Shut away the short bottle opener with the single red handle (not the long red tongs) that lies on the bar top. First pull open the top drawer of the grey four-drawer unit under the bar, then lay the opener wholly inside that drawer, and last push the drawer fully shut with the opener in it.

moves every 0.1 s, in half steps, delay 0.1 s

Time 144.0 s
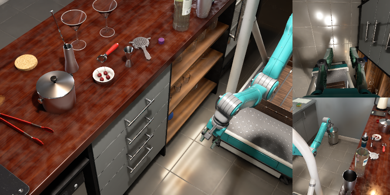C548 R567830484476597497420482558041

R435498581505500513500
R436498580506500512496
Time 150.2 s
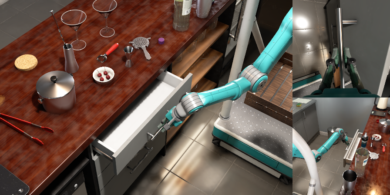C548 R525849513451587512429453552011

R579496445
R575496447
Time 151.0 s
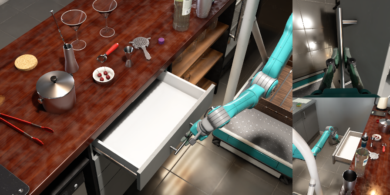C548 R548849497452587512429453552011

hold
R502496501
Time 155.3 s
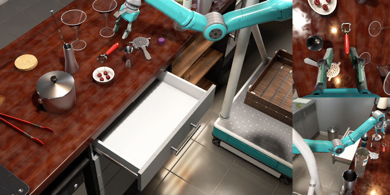C548 R473775593463593492422474557041

R470560564496500495500
R480552547496500495500
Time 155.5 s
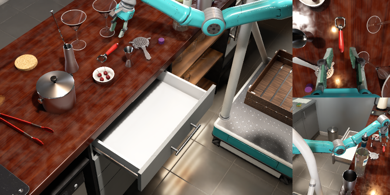C548 R469781601465593490422477558041

R491536530
R498518513
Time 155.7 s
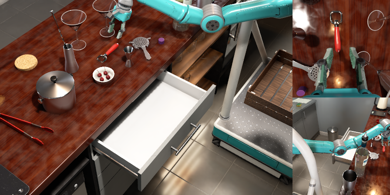C548 R466786606467594489421479558041

R502504501
hold
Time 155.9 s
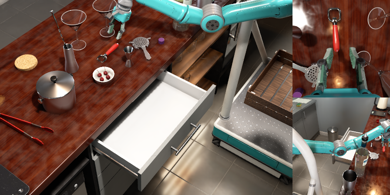C548 R466788607467594489421479558041

hold
hold
hold
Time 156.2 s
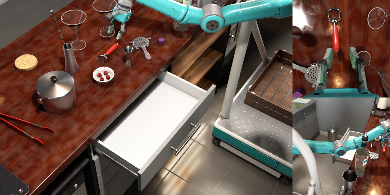C548 R466788607467594489421479558041

hold
R507496497
hold
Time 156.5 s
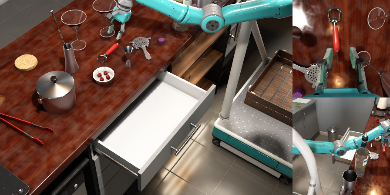C548 R466788607467594489421479558041

R504496498
hold
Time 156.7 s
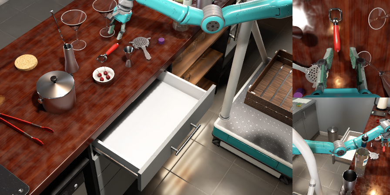C548 R467788606467594489421479558041

hold
R497506493
R491518484
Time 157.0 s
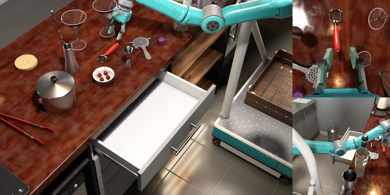C548 R466788606467594489421479558041

R487532474
R483542471
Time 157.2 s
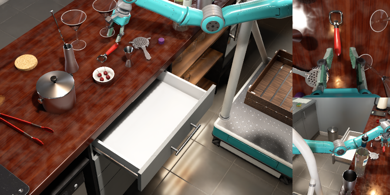C548 R465792604467594489421479558041

R488546479
R494542488
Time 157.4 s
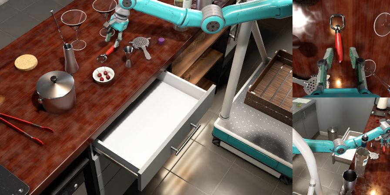C548 R463797600467594489421479558041

R499534494
R502524497
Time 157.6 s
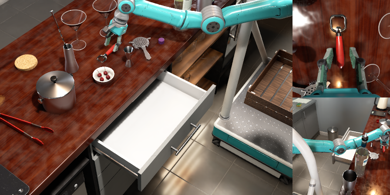C548 R462802599467594489421479558041

R503512499
hold
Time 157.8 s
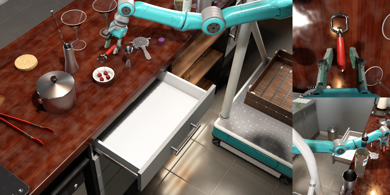C548 R462805599467594489421479558041

hold
R503496502500500500460
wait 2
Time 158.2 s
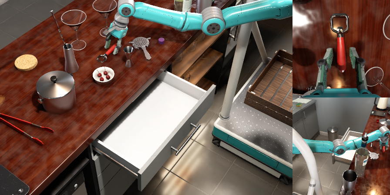C548 R462805599467594489421479558041

hold
hold
